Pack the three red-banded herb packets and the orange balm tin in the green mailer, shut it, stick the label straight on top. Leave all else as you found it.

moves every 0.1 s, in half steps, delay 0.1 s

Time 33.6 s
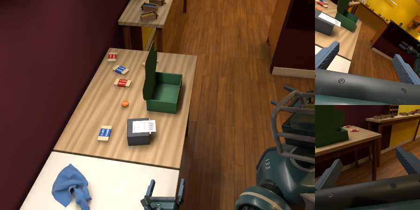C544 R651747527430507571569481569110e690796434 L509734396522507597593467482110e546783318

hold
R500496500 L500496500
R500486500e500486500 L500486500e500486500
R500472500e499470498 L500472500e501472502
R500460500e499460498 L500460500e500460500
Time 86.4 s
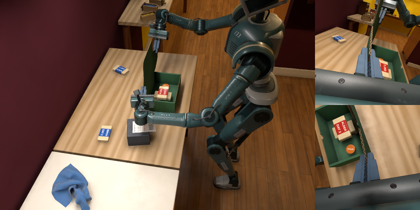C544 R495735605481581444405500532002e565727663 L480735530499507600600500501003e555730471

R521502494500528500500e519526505 L517502499499472498500
R515502493502534499500 L514502499499466498500
R512502493502536499500 L511502501499464498500e565498450
R511502491502538499500 L510502502499464498500
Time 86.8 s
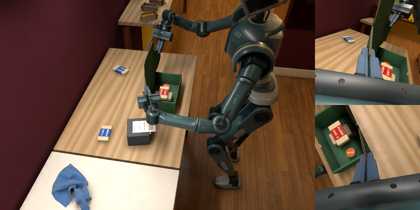C544 R498735604470581450414500552002e569731664 L483735530478507597598501522002e567733462

R511502491502538499500 L510502502499464498500
R510502490503536497500 L510502502499464496500
R508502491503536497500 L508504504499464496500
R508502491503538497500 L508504504499464498500
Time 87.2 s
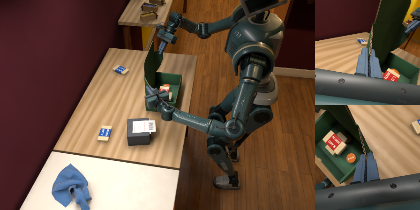C544 R501735602457581460432500573002e571734664 L485735531452506588588500548002e579732454

R508502488503538497500 L508504504499464498500
R507502489502538496500 L507504505497464497500
R506502488502536496500e485496481 L505504506497464497500
R506500488502536496500e480484488 L506504508499464498500
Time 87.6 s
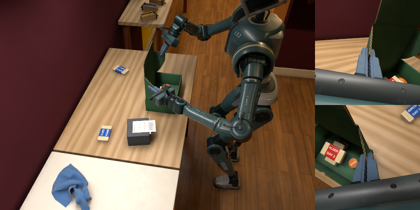C544 R502735600449582474455500589002e570735660 L487735533430506572572500570002e586728449

R504500486502536496500e477476490 L505504506499464498500
R503502487502538496500e474474487 L505504506499466498500
R502502486502538496500e472472484 L503504507499466498500
R502500486502538496500e471470480 L503506507499464498500
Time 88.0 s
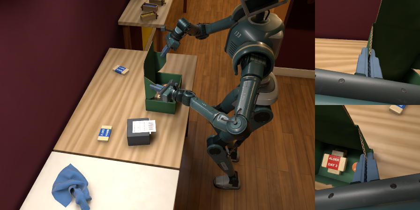C544 R503735597444582489481500598002e566732658 L489734534414506551551500586002e581720447

R502500486501536494500e471470477 L502506509499464498500
R502502486499536496500e473470476 L502506509499464498500
R504502486499538496500e473472473 L503508507499464498500
R506504485500536497500e475472472 L506510508499464498500
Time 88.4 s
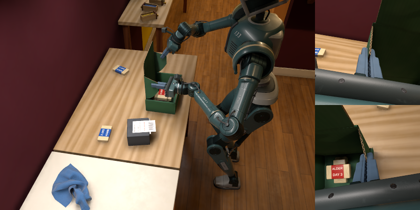C544 R504735594444583505508500600002e560726654 L490734536404506526526500597002e577729454

R514508486500530497500e481478477 L514514504499470498500
R521514488499524498500e487482487 L521520501499476498500
R531522491500514500500e494488499 L529526497499486498500
R538530493500504500500e500492510 L533534494
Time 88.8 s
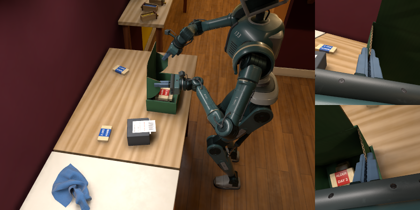C544 R507737591444581516528501596002e556720649 L494735537400502506506499600002e575741464

R539536494502500499500e503494516 L535540492498500494500
R540542496502498499500e503494516 L534544491496502495500
R539544497503496497500e504494517 L531548491496504495500
R534546498503492497500e504490517 L529548492495504494500
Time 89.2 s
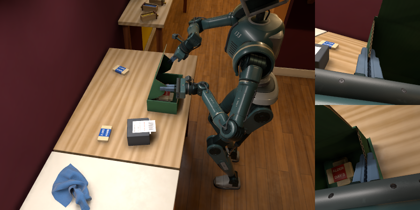C544 R515742590439578516527502596003e556718653 L501741536400499508508497600003e581742462

R530548499503494495500e501490514 L524550491494504492500
R526548500502494493500e500490513 L519548492495506494500
R520544502503496495500e500492510 L515544493493504495500
R514538502503496495500e501496504 L511538494494502492500
